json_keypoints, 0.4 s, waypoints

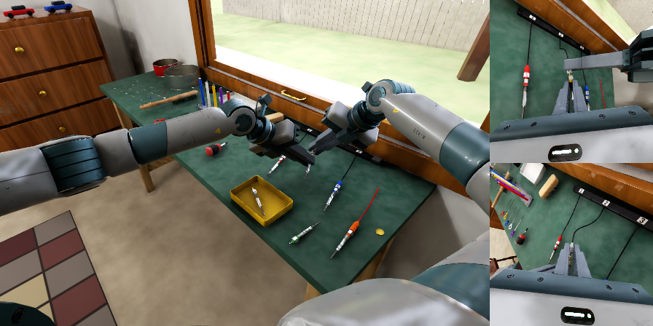R 756 -403 67, 43 44 -78, -14 -83 -54, 11. L 710 -378 58, 27 -69 -67, -37 -72 59, 8. Camera 110 -277 516, 78 10 -62, 9 -99 -5
{"right": {"points": [704.0, -456.7, 161.0, 757.9, -390.5, 75.2, 753.7, -416.1, 58.4]}, "left": {"points": [677.2, -295.2, 137.7, 704.4, -388.6, 66.0, 714.8, -368.2, 49.1]}}

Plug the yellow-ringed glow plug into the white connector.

{"right": {"points": [698.4, -454.4, 159.3, 749.7, -391.9, 70.0, 747.0, -408.5, 59.1]}, "left": {"points": [688.7, -297.6, 139.4, 719.5, -388.3, 66.3, 726.8, -374.0, 54.4]}}
